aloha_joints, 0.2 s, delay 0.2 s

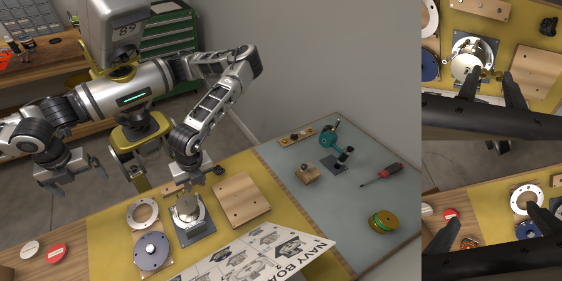R joints 132 74 -108 142 -65 95 -103, 256 -248 187, 0 0 -100, 17 99 0, 110. L joints 112 16 -108 94 111 -78 63, 423 23 139, 0 1 -100, 18 98 1, 37. Torso joints 412. Base. Camera 719 -96 692, -56 35 -75, 57 82 -5
[1.957, 0.278, -1.883, 1.648, 1.931, -1.368, 1.095, 0.33, 2.309, 1.297, -1.887, 2.477, -1.141, 1.666, -1.804, 1.00, 0.412, 0.000, 0.000, 0.000]

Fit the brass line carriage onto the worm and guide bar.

[1.952, 0.154, -1.898, 1.664, 1.940, -1.298, 1.322, 0.24, 2.309, 1.299, -1.888, 2.478, -1.143, 1.665, -1.804, 1.00, 0.412, 0.000, 0.000, 0.000]
